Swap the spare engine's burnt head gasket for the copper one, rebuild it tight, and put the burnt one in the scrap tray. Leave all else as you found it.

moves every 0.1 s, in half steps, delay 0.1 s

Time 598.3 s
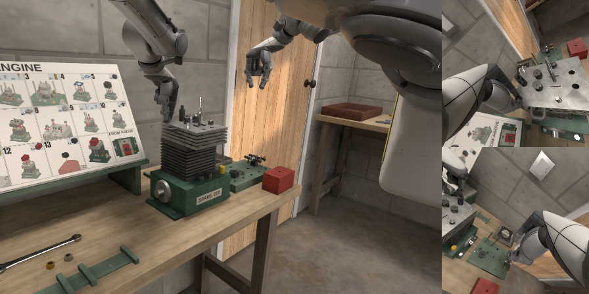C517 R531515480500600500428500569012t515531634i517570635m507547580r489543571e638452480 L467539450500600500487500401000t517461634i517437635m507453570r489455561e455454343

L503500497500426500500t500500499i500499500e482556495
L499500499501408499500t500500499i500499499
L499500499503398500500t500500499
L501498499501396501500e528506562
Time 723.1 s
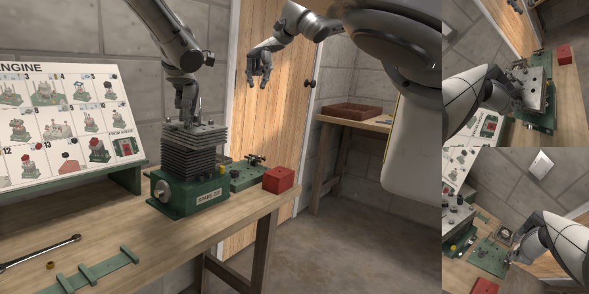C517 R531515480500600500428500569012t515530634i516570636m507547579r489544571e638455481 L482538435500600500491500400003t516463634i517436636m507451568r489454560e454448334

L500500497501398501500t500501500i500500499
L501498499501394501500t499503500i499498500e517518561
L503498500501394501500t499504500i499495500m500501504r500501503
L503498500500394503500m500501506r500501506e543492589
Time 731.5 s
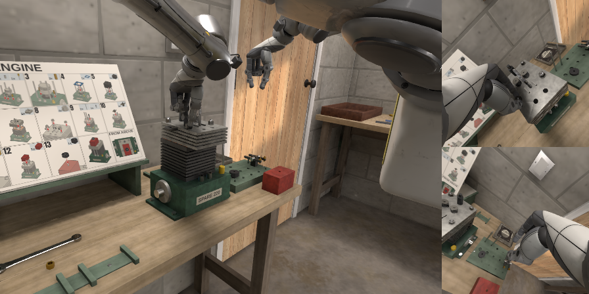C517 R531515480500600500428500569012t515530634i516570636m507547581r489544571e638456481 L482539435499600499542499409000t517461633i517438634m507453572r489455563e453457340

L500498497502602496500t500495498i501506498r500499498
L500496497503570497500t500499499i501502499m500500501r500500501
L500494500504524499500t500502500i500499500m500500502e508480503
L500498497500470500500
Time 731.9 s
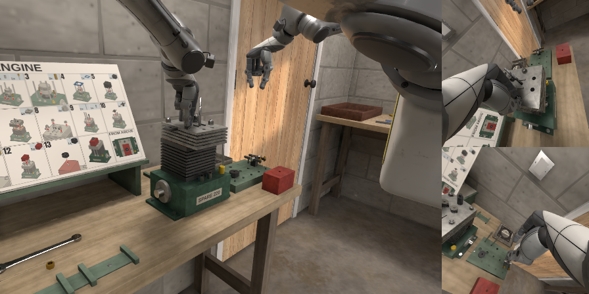C517 R531515480500600500428500569012t515530634i516570636m507547581r489544571e638455481 L482539435499600500485500401000t517459632i518439634m507453570r489455562e453451334

L502498496499426499500t500501500
L500498497501400499500t500501500i500499500e494542525
L500498500503394500500
L501498499501394501500e528506576
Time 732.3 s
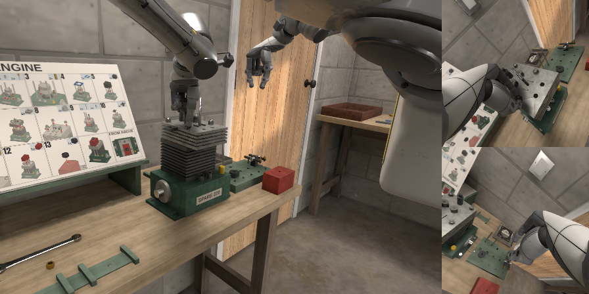C517 R531515480500600500428500569012t515530634i516570636m507547581r489544571e638455481 L482539435501600500538499407002t517462633i517435635m507453571r489455563e451457335

L501498499500394503500i499502499
L503498500499394501500i499502499
L503498500499394501500e553496593
L501498499497394503500t501497499i500501500
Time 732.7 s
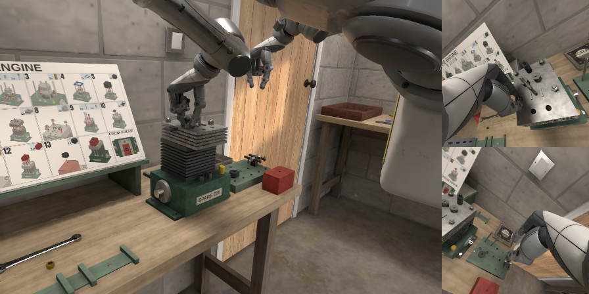C517 R531515480500600500428500569012t515530634i516570636m507547581r489544571e638455481 L482539435502600501591499459003t516463633i517436634m507453571r489455563e458458350

L501496499497396503500t500501500i499496501m499500506r500501505
L503498497497426503500t500497500i500499501m499500508r500501508
L501498499497472503500t501493499i501504499m500500504r500501504
L500498497499494501500t500490497i501509497m500500497r500499498
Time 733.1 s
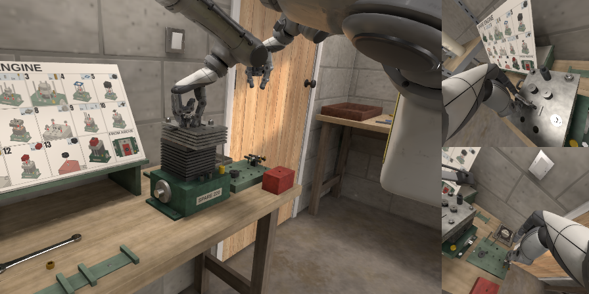C517 R532515480500600500428500569012t515530634i516570636m507547581r489544571e638455481 L482539435501600501598499519004t516464634i517434635m507453578r489456569e467459365

L499498496499496501500t500493498i500505498m500500497r500500497
L499498496500498500500t500493498i500504499m500500497r500500497
L500498497500504500500t500492498m500500497r500499497
L499498496500536500500t501491498i501505499m500500497r500499497e488492481
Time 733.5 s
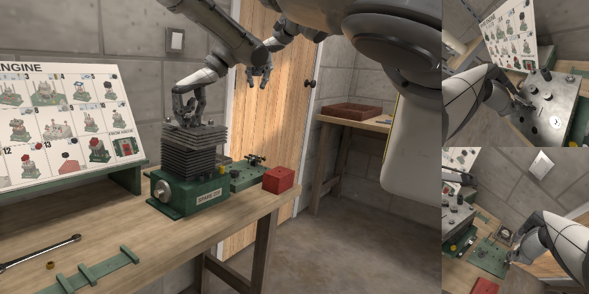C517 R531515480500600500428500569012t515530634i516570636m507547581r489544571e638455481 L482539435500600500598500520003t516463634i517436634m507453574r489456565e468459366

L499498496500574500500t501491498m500500497r500499497
L499498496500598500500t501490497i501507498m500500497r500499497
L499498493501606499500t501490497m500500497e448502419
L499498496501606499500t501489497i501507498m500499498
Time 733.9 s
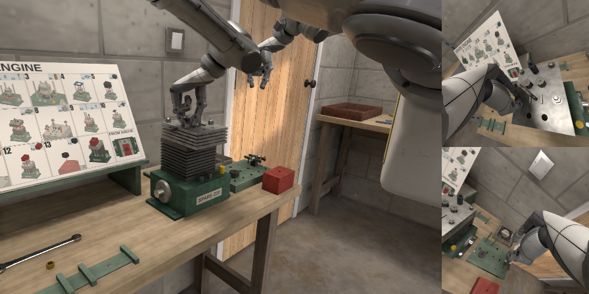C517 R531515480500600500428500569012t515530634i516570636m507547581r489544571e638455481 L482539435500600499590500457001t517462634i517437634m507453569r489454561e460457354

L499498496501606499500t501490497m500499498e454506411
L499498496501606499500t501490497
L499498496503606497500t501490497e471504426
L499500496503604497500t500490497
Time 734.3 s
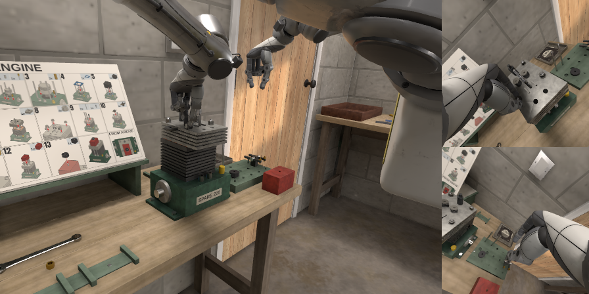C517 R531515480500600500428500569012t515530634i516570636m507547581r489544571e638455481 L483539435499600498544499410001t517461634i517437635m507452567r489454560e453458341

L499500496502602496500t500491497e504458472
L497498497503574497500t500496499i500504499
L499496499504530499500t500503501i500499501
L500498497501476499500t499504501i500497501
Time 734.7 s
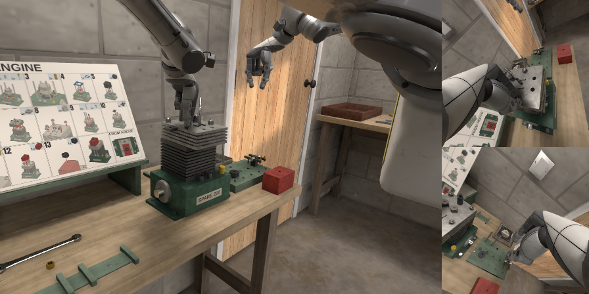C517 R531515480500600500428500569012t515530634i516570636m507547581r489544571e638455481 L482539435499600500485500401000t517459633i517438634m507452567r489454560e453451334

L500500497499430499500i500498500
L500500497500404500500t500502500i500498500e496542528
L501498499501396501500t500502500m500500501r500500501
L503498500501394501500t500502500e525508573
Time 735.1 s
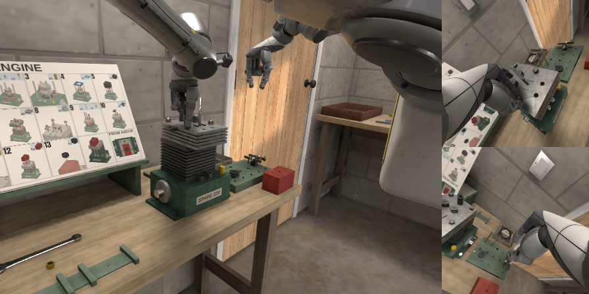C517 R531515480500600500428500569012t515530634i516570636m507547581r489544571e638455481 L482539435501600499536499407003t516463634i517435635m507452567r489454560e451457335

L503498500501394501500
L504498499500394503500t500501500e548496598
L503500497497394503500
L501498499497394503500e557500592
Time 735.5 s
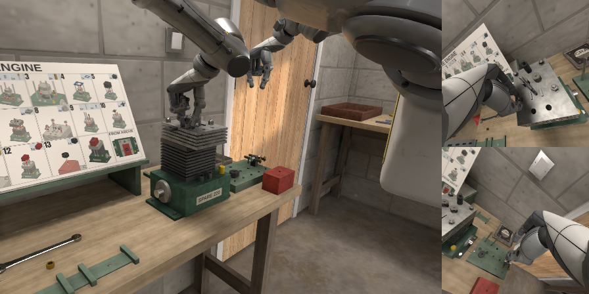C517 R531515480500600500428500569012t515530634i516570636m507547581r489544571e638455481 L482539435501600501591499458006t516465634i517434635m507452568r489454561e457458350

L501498499497396503500m500501502r500501501
L503498497497422503500
L504498496499462501500m500500501
hold
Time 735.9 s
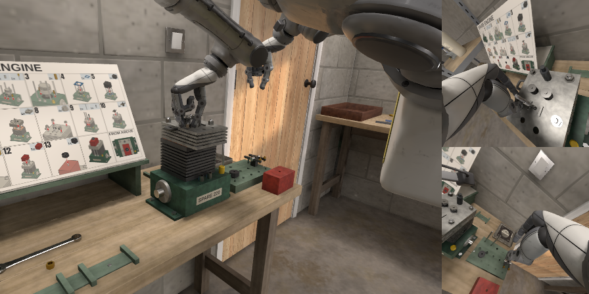C517 R532515480500600500428500569012t515530634i516570636m507547581r489544571e638455481 L482539435500600501598500520006t516466634i517434635m507453570r489455562e467459365

Li499499500m500500503r500501503
Lt500501500m500501509r500502508
L501500499499502501500t501497500i500503500m499501510r500501508
L500500500500506500500
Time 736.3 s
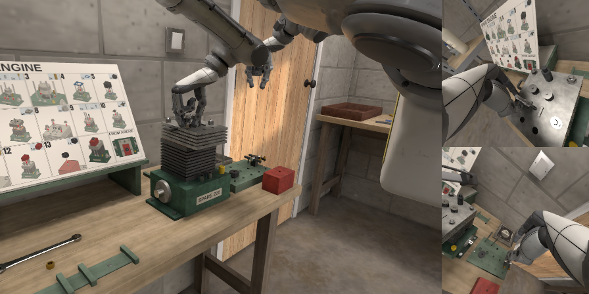C517 R531515480500600500428500569012t515530634i516570636m507547581r489544571e638455481 L482539435500600500598500521006t516466634i517433635m507453576r489457568e467459366

L500498497t500496500i500504500
L499498496500498500500t501497500i500499500
Lt501497500
L500498497500502500500t500499500i500502500
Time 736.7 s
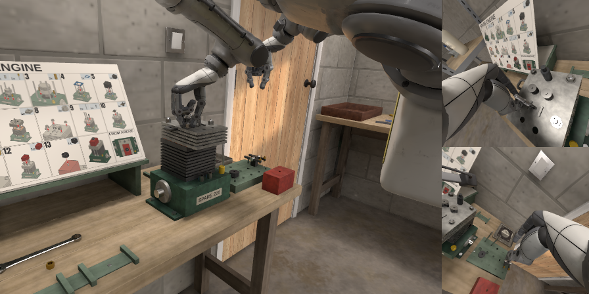C517 R531515480500600500428500569012t515530634i516570636m507547581r489544571e638455481 L482539435500600500598500520001t516462634i517436635m506453580r489456571e467459366

L500498497500532500500t500495498i501507498m500500498r500500499
L500498497500572500500t501491497i502511497m501500496r500500497e470490457
L499498496501596499500t501490497i502511496
L500498494501604499500t500491497m500500497r500500497e450498421
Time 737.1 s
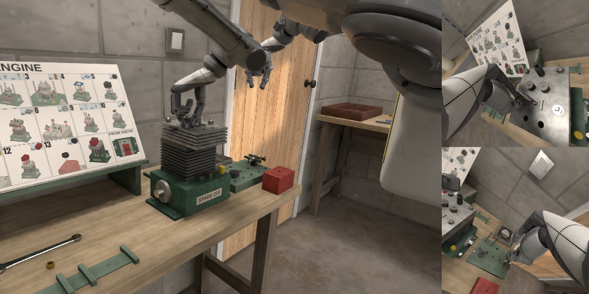C517 R531515480500600500428500569012t515530634i516570636m507547581r489544571e638455481 L482539435500600499599500486000t517460633i518439635m507453577r489456569e465458362

L500498494501606499500t500491497m500500497r500500497
L502498496501606499500t500491497m500500497r500500497e453506410
L500498494501606499500t501491497m500500497r500500497
L500498494501606499500t501490497m500500497r500499497e471502426
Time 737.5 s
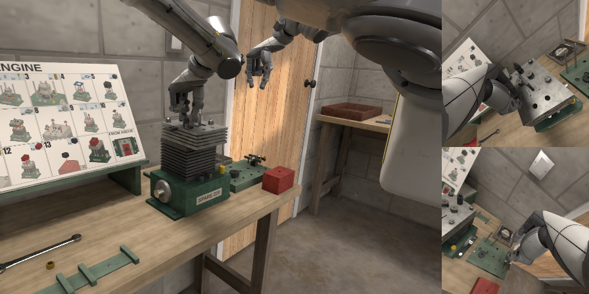C517 R531515480500600500428500569012t515530634i516570636m507547581r489544571e638455481 L482539435500600499562499422000t517461634i517438635m507453574r489456565e455458345

L499500496503606497500
L500500494502604496500t500492498m500500497r500499497e501462469
L499498496503578497500t500497499i501504499m500500499r500500499
L499498499504532499500t500502500i500499500m500500501r500501501
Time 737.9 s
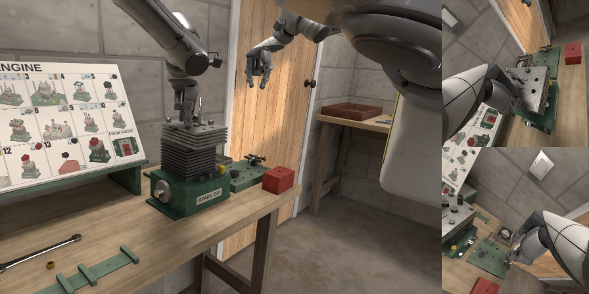C517 R531515480500600500428500569012t515530634i516570636m507547581r489544571e638455481 L482539435499600499492499400000t517458633i518439635m507453570r489455562e452454334

L500498497501480499500i500498500m500500502
L499500496499434499500t500501500
L499500496500406500500t500501500i500499500e496540525
L501498499501396501500t500502500i500499500
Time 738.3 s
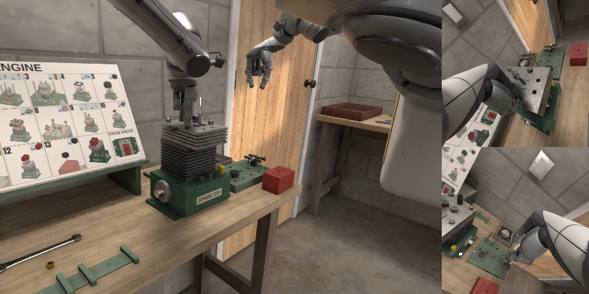C517 R531515480500600500428500569012t515530634i516570636m507547581r489544571e638455481 L482539435500600499516499401000t517461633i518437635m507453572r489456563e451456333

L503498500501394501500t500503500i499497500e525510573
L503498500501394501500r500500501
L503498500500396503500t500501500m500500501e545498595
L501500499499396501500r500500501
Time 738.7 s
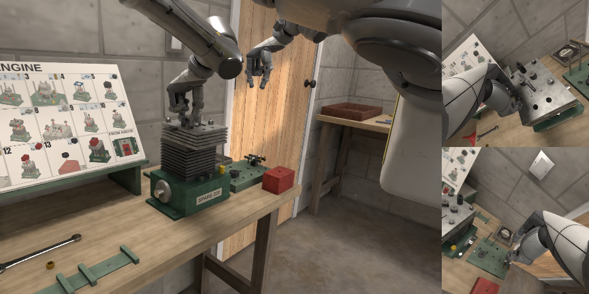C517 R531515480500600500428500569012t515530634i516570636m507547581r489544571e638455481 L482539435501600501580500440004t516464633i517434635m507453572r489456564e455459345

L501498499497394503500e556498591
L503498497496394501500i500501500
L504498499497420503500t500501501i500501501m499500507r500500507
Li500502501
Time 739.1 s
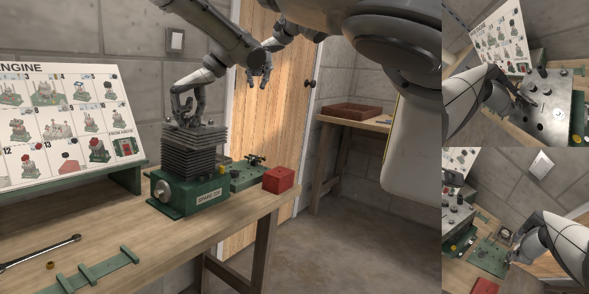C517 R531515480500600500428500569012t515530634i516570636m507547581r489544571e638455481 L482539435501600501599499511005t516465634i517434635m507453573r489456565e465459362

Li500504500r500500505
L500500494499496499500t500501500i501505500
Li501505500
L501498499500502500500i501505500
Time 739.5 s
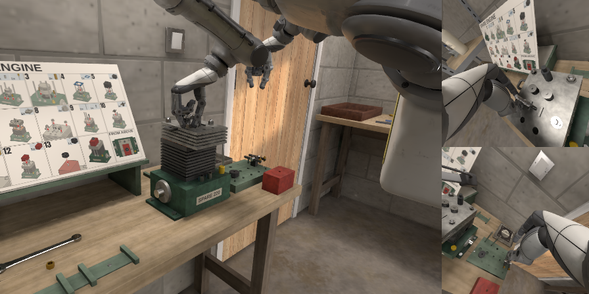C517 R531515480500600500428500569012t515530634i516570636m507547581r489544571e638455481 L482539435500600500598500521005t516467634i518439636m506453580r489456571e467460366

L501500499500530500500t500494499i500503499
L500500497500568500500t501490498i501507497m500500498r500500498e473490460
L499500496500594500500t502486496i502512495m501500496r500500497
L500498494500604500500t501489497r500500497
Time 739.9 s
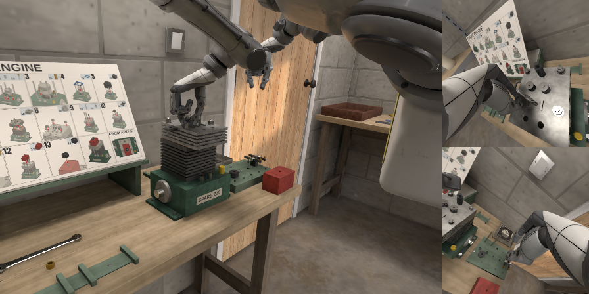C517 R531515480500600500428500569012t515530634i516570636m507547581r489544571e638455481 L482539435500600500599500488000t517462634i518441635m506453579r489456570e465459362

L502498496501606499500t500491497m500500497r500500497e450504415
L502498496501606499500t500492498m500500497r500500497
L502498496501606499500t500491497m500500497r500500497e459506413
L500500494501606499500t501491497m500500497r500499497
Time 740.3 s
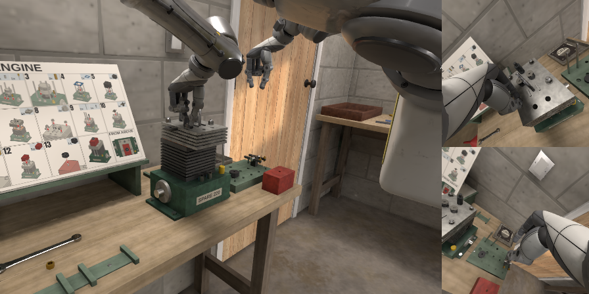C517 R531515480500600500428500569012t515530634i516570636m507547581r489544571e638455481 L482539435499600499564500423000t517461634i518441635m507453574r489456566e455458346

L500500494502606496500e482490440
L500500494502604496500t500492498m500500497r500499497
L499500496503582497500t500497499i501505498m500500499r500501500
Lt500501500i500500499m500500502r500501502
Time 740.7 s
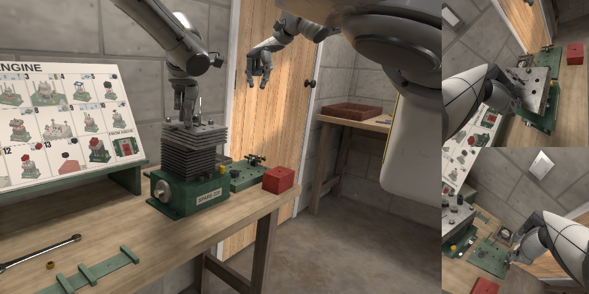C517 R531515480500600500428500569012t515530634i516570636m507547581r489544571e638455481 L482539435499600499494499400000t517459633i518441635m507453571r489455562e451455334

L499500496501486499500t500502500i500499500m500500503
L500500494500438500500t500502500i500498500r500500502e489540503
L499500496500406500500t500502500i500498500
L500500500500396500500e509528550
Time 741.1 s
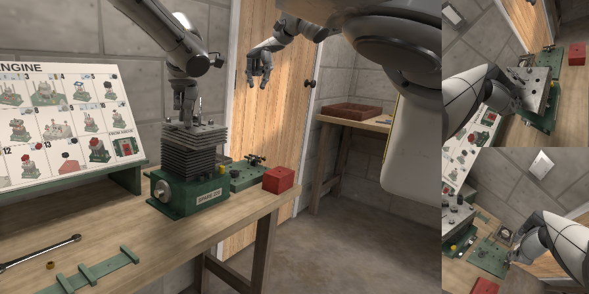C517 R531515480500600500428500569012t515530634i516570636m507547581r489544571e638455481 L482539435500600499513499401000t517461633i518437635m507453574r489456565e451456333

L501500499501394501500t499504500i499496500
L503500500501394501500m500500501e536502587
L503498500499394501500r500500501
L501498499499394501500t500500501m500500501e553496596
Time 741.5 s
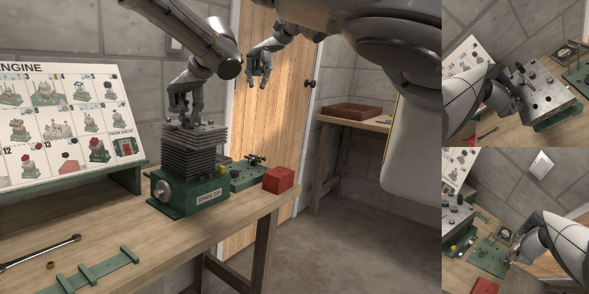C517 R531515480500600500428500569012t515530634i516570636m507547581r489544571e638455481 L482539435501600501579500438006t516465633i517434635m507453574r489456566e454459345

L503500497497394503500m500500501r500500501
L503498497497394503500t500499500r500500501e556506585
L503498497497416503500t500499500i500501500m499500505r500500505
Lt501496500i500503500
